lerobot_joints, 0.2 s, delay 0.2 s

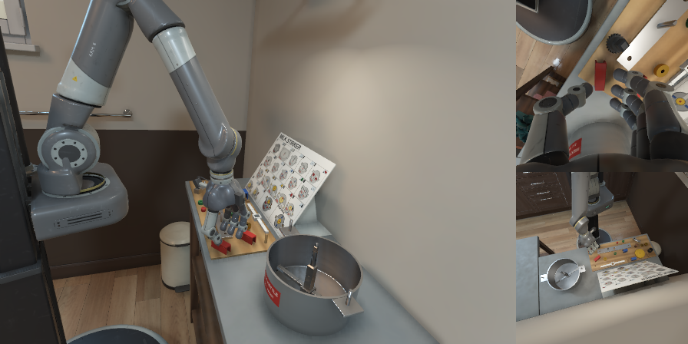R joints 8 17 -31 136 21 33 -90, 383 -208 70, 11 3 -99, 94 31 12, 32, tips 0 -28 176, 30 27 178, 0 27 178, -30 27 178. Torso joints 778. Camera 24 -788 525, 58 73 -36, 80 -59 9
{"j1.pos": 8.1, "j2.pos": 16.8, "j3.pos": -30.7, "j4.pos": 135.9, "j5.pos": 21.5, "j6.pos": 33.4, "j7.pos": -90.3, "grip.pos": 21, "thumb_x.pos": 0.0, "thumb_y.pos": -28.5, "thumb_z.pos": 175.6, "index_x.pos": 30.3, "index_y.pos": 26.9, "index_z.pos": 178.5, "middle_x.pos": 0.0, "middle_y.pos": 26.7, "middle_z.pos": 178.4, "ring_x.pos": -30.3, "ring_y.pos": 27.1, "ring_z.pos": 178.5, "t1.pos": 777.8}

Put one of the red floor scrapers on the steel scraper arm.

{"j1.pos": 13.0, "j2.pos": 20.5, "j3.pos": -26.2, "j4.pos": 136.0, "j5.pos": 28.2, "j6.pos": 30.2, "j7.pos": -97.1, "grip.pos": 16, "thumb_x.pos": 0.0, "thumb_y.pos": -23.4, "thumb_z.pos": 174.8, "index_x.pos": 30.3, "index_y.pos": 21.9, "index_z.pos": 177.9, "middle_x.pos": 0.0, "middle_y.pos": 22.0, "middle_z.pos": 177.9, "ring_x.pos": -30.3, "ring_y.pos": 22.1, "ring_z.pos": 177.9, "t1.pos": 777.8}
